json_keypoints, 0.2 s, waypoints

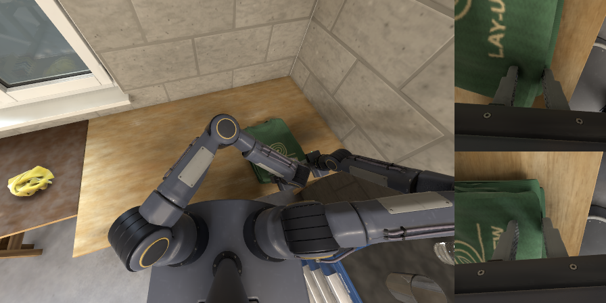R 358 -402 819, 32 11 -94, -89 -32 -34, 30. L 307 -235 818, 32 12 -94, -88 -31 -34, 30. Base. Head -2 61. Camera 38 -6 1578, 48 -2 -87, -4 -100 0
{"right": {"points": [319.7, -415.3, 932.5, 379.6, -394.0, 827.8, 335.6, -409.7, 811.2]}, "left": {"points": [268.2, -249.7, 930.6, 284.7, -243.3, 809.3, 329.3, -227.4, 826.6]}, "base": [0.0, 0.0, 0.000], "head": [-0.042, 1.064]}

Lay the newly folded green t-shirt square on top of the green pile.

{"right": {"points": [320.2, -414.9, 932.3, 379.7, -393.7, 827.6, 338.4, -408.4, 811.6]}, "left": {"points": [269.1, -248.8, 929.6, 287.8, -241.8, 808.9, 329.6, -226.9, 825.6]}, "head": [-0.044, 1.063]}
